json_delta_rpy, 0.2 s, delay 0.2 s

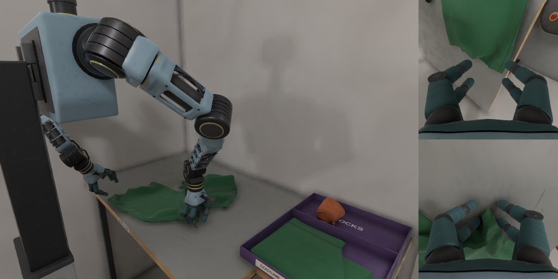R 366 -113 18, 0 0 -100, -100 -10 0, 33, tips 18 -26 130, 19 23 130, -19 23 130, -19 -23 130. L 190 285 91, 56 12 -82, -80 -17 -57, 54, tips 18 35 131, 19 -35 131, -19 -35 131, -19 34 131. Base. Camera -155 -747 574, 66 70 -27, 72 -69 -3

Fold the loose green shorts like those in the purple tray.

{"right": {"grip": 0.17, "thumb": {"thumb_x": 0.0, "thumb_y": 1.2, "thumb_z": -0.2}, "index": {"index_x": 0.0, "index_y": 0.0, "index_z": 0.1}, "middle": {"middle_x": 0.0, "middle_y": -1.0, "middle_z": -0.3}, "ring": {"ring_x": 0.0, "ring_y": -0.1, "ring_z": 0.1}}}
